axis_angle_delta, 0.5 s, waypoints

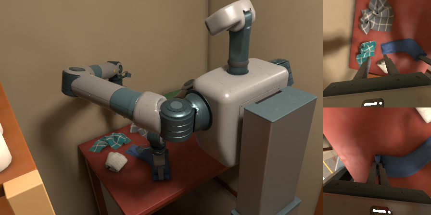R 350 151 19, 8 -5 -100, 85 -52 9, 9. L 688 159 212, 0 0 -100, -93 -37 0, 49. Base. Camera -520 660 980, 73 -46 -50, -56 -82 -7

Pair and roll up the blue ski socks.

right position: 0.3 -0.3 -0.2; rotation: 0.33 0.94 -0.02 1.6; gripper: 0.9
left position: 0.0 0.0 0.0
base: 0.0 0.0 0.0
